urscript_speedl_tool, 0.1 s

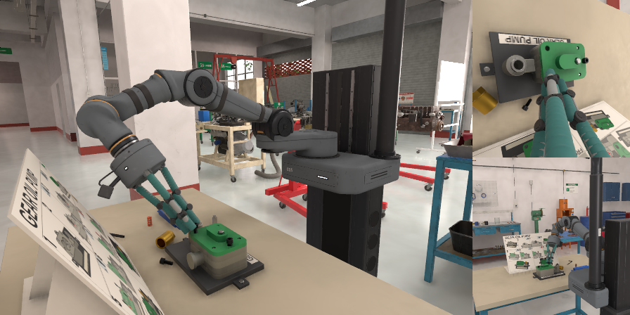R -108 252 567, 61 78 -12, 77 -62 -12, 16. Base. Camera 1139, -1 19 98, 100 3 0

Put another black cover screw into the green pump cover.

speedl(in_tool([0.004, -0.004, 0.007, 0.00, 0.00, 0.00]), a=5)
rq_move(235)
set_base([0.000, 0.000, 0.00])
